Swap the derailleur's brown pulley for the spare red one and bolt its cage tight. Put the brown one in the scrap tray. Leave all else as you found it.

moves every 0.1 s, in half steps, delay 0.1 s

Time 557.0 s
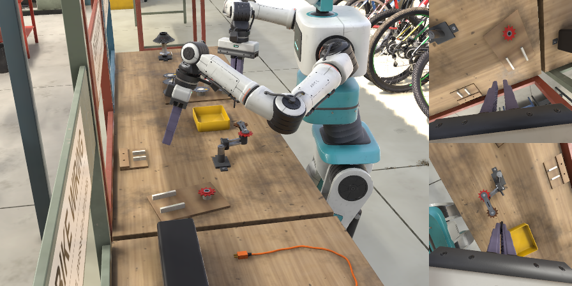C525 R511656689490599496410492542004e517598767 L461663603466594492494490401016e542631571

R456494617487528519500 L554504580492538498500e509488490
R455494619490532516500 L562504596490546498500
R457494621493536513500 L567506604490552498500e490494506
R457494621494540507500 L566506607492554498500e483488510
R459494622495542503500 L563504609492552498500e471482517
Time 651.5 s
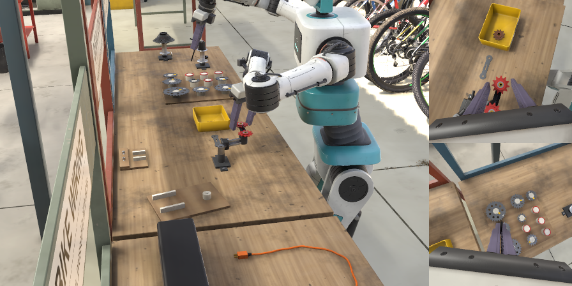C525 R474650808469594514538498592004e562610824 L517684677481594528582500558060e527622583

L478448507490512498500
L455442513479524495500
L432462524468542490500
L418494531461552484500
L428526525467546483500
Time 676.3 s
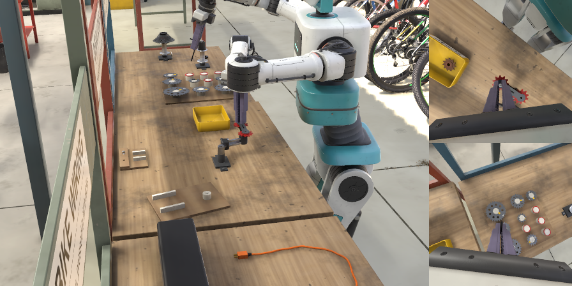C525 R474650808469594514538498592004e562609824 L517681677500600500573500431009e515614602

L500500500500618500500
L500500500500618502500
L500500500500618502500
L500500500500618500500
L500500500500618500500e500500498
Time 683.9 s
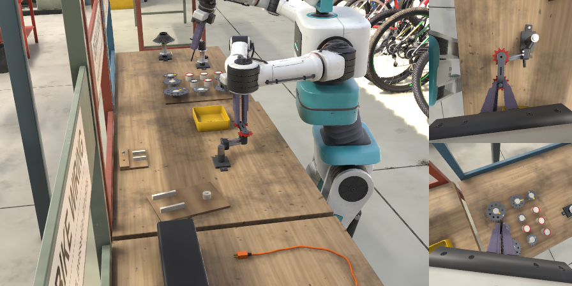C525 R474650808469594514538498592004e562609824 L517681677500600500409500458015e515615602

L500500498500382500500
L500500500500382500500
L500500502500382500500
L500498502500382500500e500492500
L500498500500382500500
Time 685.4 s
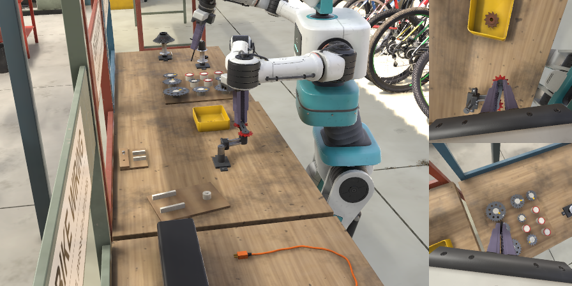C525 R474650808469594514538498592004e562610824 L517681677500600500580500559015e516612602

L500500500502382500500e501494496
L500500500502382500500
L500500500500382500500
L500502500500382500500e500494500
L500500502500382500500
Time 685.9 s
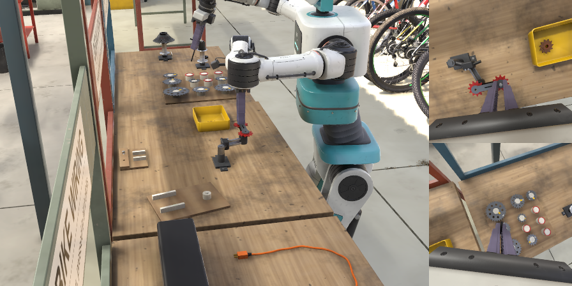C525 R474650808469594514538498592004e562609824 L517681677500600500482500598015e516612602

L500500500500390500485
L500500500500430500500
hold
hold
hold
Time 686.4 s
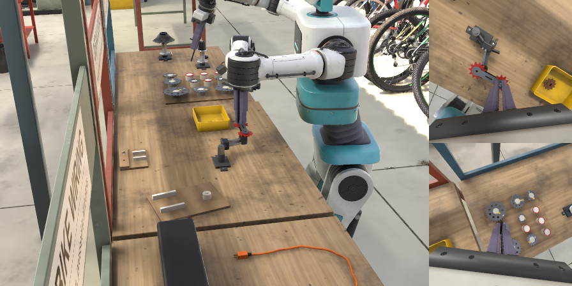C525 R474650808469594514538498592004e562609824 L517681677500600500426500568009e516611602

hold
L500500500500550500500
L500500500500598500500
L500500500500616500500e500500498
L500500500500618500500
L500500500500618500500
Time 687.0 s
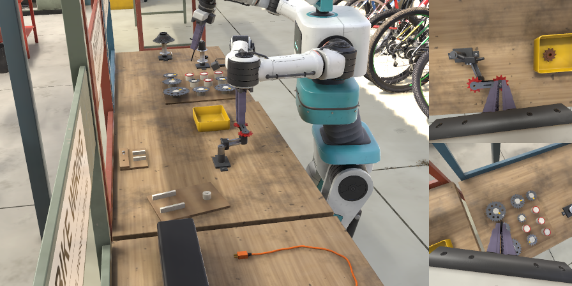C525 R474650808469594514538498592004e562609824 L517681677500600500487499599009e516611602

L500500500500618500500
L500500500500618500500
L500500500500618500500
L500500500500618502500
L500500498500618502500
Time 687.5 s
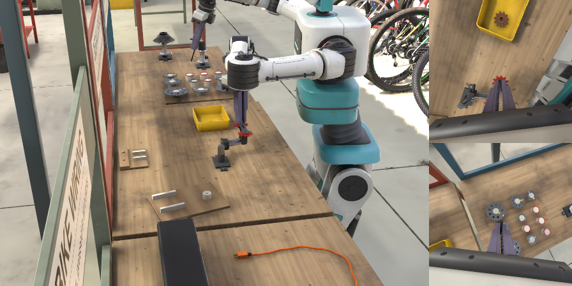C525 R474650808469594514538498592004e562609824 L517681677500600500583500555009e516613602

L500500498500618500500e501496502
Re498506500 L500500498498618500500
L500500498498618500500
L500500500500618500500
L500500500500618500500
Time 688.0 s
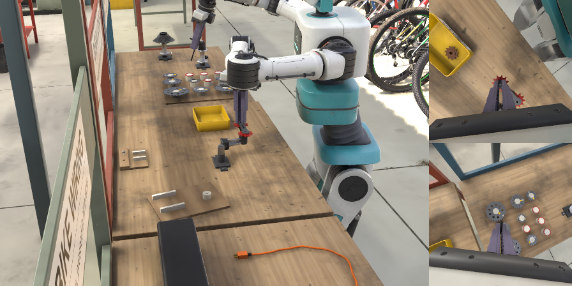C525 R474650808469594514538498592004e562609824 L517681677500600500586500449009e516612602

L500500500500618500500
L500500500500618500500
L500500500500618500500
L500500500500618500500
L500500500500618500500
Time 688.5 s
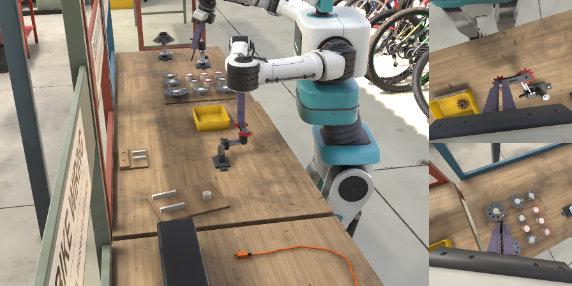C525 R474650808469594514538498592004e562609824 L517681677500600500492500400009e515614602

L500500500500618500500
L500500500500618500500
L500500500500620500500e500496498
L500500500500612500510
L500500500500568500508
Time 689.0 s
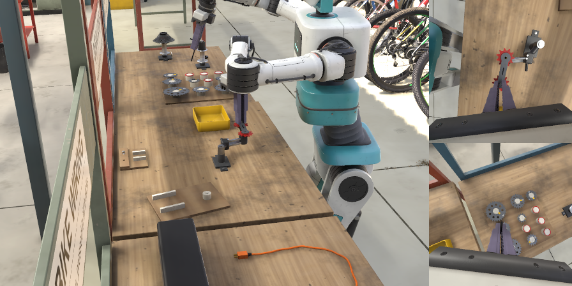C525 R474650808469594515538498592004e562610824 L517681677500600500407500463009e515615602

L500500500500524500500
hold
hold
hold
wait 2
L500484500502498500500
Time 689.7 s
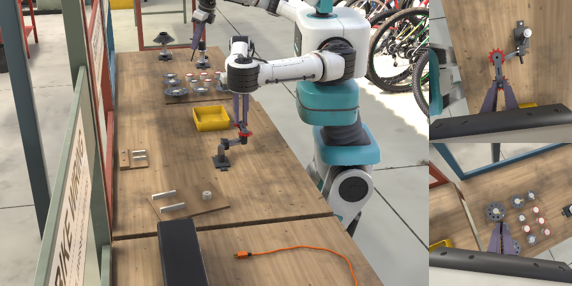C525 R474650808469594514538498592004e562610824 L517681677500600500402500482017e515615602

L494466499501492502500
L471458493504464509500
L447462489509434515500
L434478485514416516500
L426494483518408517500
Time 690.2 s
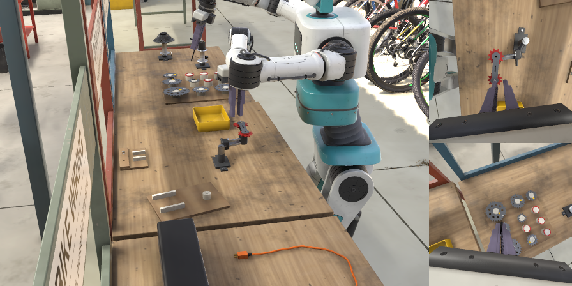C525 R474650808469594514538498592004e562610824 L511673676493600503410495457017e517611599

L424500483523406514500
L426502483528406511500e518510470
L428504484529406509500e517510473
Re498500500 L428506482528406505500e512512485
L428506482529406501500
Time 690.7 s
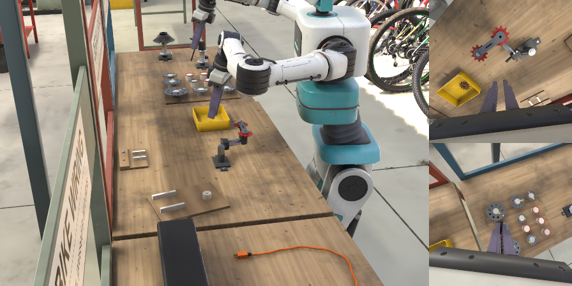C525 R474650808469594514538498592004e562610824 L491673671475596511477505403017e522613590

L429504480529404501500
L433512479528404497500
L433512481528406495500
L433512481531406493500
L433510481531406493500
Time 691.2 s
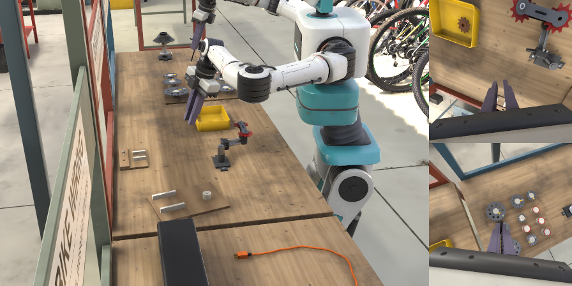C525 R474650808469594514538498592004e562609824 L472675666468594510561528426017e522618590

L433510481530406495500
L435510481530406495500
L437508482531406493500
L437508482531406493500
L435508481532406496500
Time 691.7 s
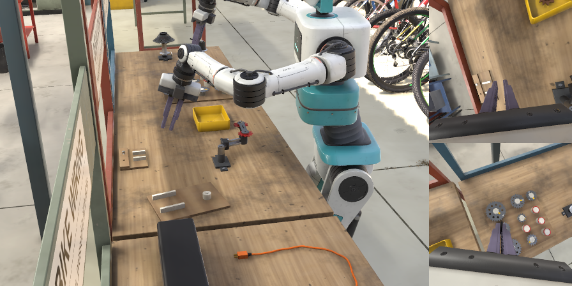C525 R474650808469594515538498592004e562609824 L453678661467594507594532511017e519623595

L437508482532406496500
L437506482530406497500
L437510482530408497500
L440524483530414497500
L450540485525426498500
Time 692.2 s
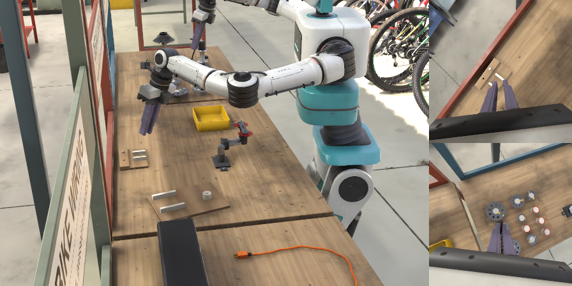C525 R474650808469594515538498592004e562609824 L436680656467594505548512587017e515626605

L469544492515456500500
L488538497506484501500
L498520500
L500506500
hold
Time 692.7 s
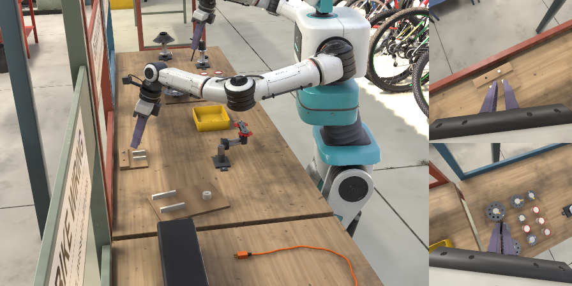C525 R474650808469594514538498592004e562609824 L428690654466594505514499599017e514630610

hold
L475502502
L449506506
L446508509
L457510508
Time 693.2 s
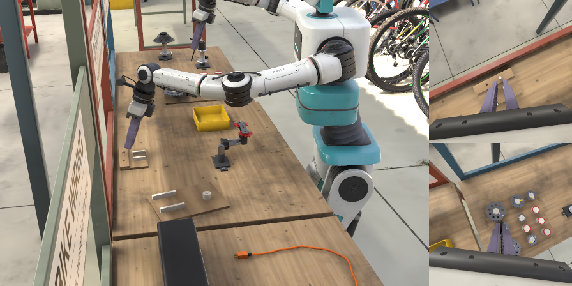C525 R474650808469594515538498592004e562609824 L422691655467594505514499599017e512629616

L477516502
L491520502
L498522500
L500520500
hold
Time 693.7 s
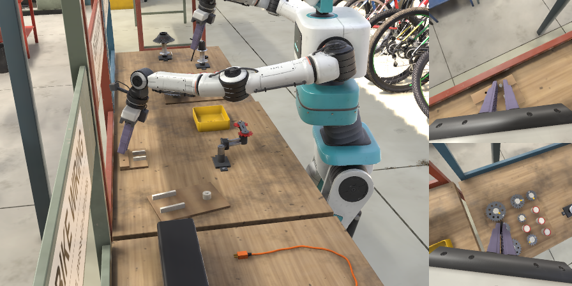C525 R474650808469594514538498592004e562609824 L417696656466594505514500599017e511629627

hold
hold
L500500500500500500483
hold
hold
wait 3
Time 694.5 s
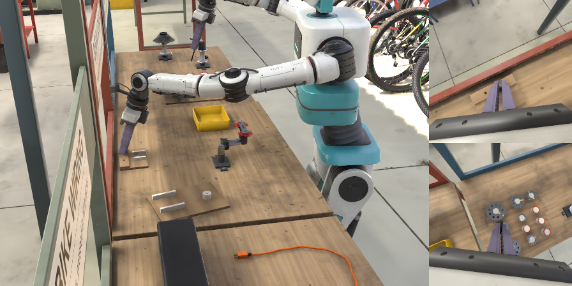C525 R474650808469594514538498592004e562609824 L417697656466594505514500599009e511630627

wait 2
L500484500
L504466499498506501500
L527454501489528501500
L551452503481550501500
L570460501475570502500
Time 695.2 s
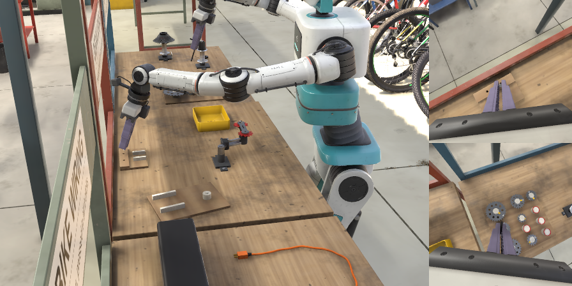C525 R474650808469594514538499592004e562609824 L420690656466594505523503597008e511628621

L584472503470586503500
L592480505468592502500
L594482505468592502500
L596480506467594502500
L598478504467594502500
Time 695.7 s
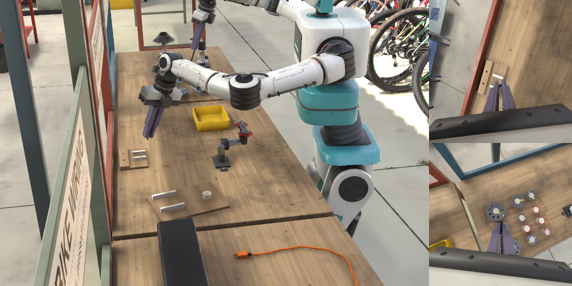C525 R474650808469594514538499592004e562609824 L442682657465593506582528550008e517626599

L602476505468594502500
L606476506468594502500
L610476505469594498500
L614476506471594493500e523470467
L618478505475592483500
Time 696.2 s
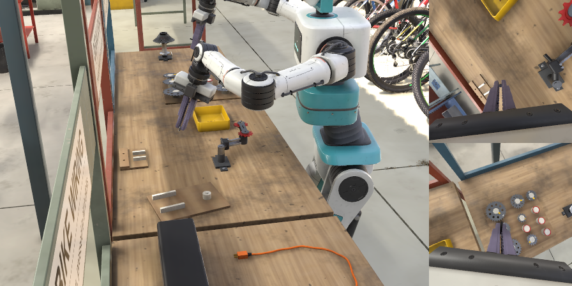C525 R474650808469594514538499592004e562609824 L470675658467594508585533460008e525620586

L621480504478588472500
L613482504481578462500
L602484503484566459500
L596484504490560456500
L592486503495556453500
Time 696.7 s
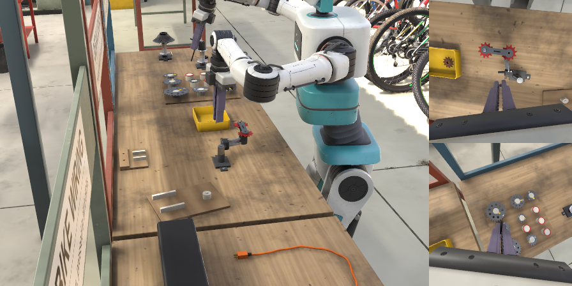C525 R474650808469594515538498592004e562609824 L500670658497600504536505407008e526615585

L584500503501550455500
L572518502504544460500e488514515
L548532500504528474500e495502505
L518534501502510490500e500500502
L504524499500502498500
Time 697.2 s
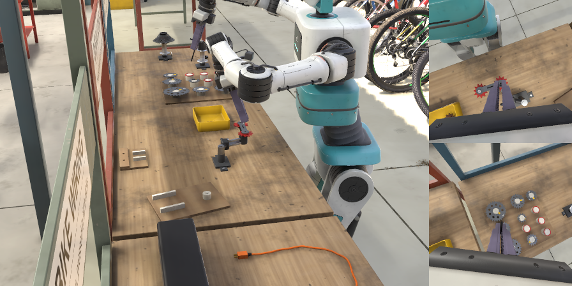C525 R474650808469594514538498592004e562609824 L521672658533594498494500400008e522617589

hold
hold
hold
hold
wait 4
L500510502
